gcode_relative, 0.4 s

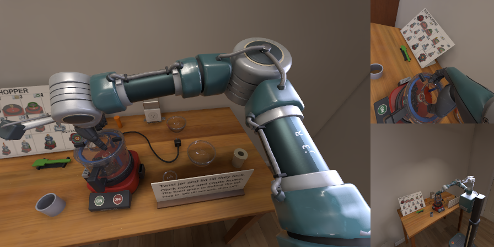R 458 211 229, 1 2 -100, 85 52 2, 52, tips 2 12 123, 27 76 125, 8 82 125, -10 43 56, -22 42 50. Base. Camera 136 -13 557, 74 -11 -67, -15 -99 0

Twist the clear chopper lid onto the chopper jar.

G91 G1 X0.0 Y0.0 Z0.0 A-0.1 B0.1 C-0.4 S36.8
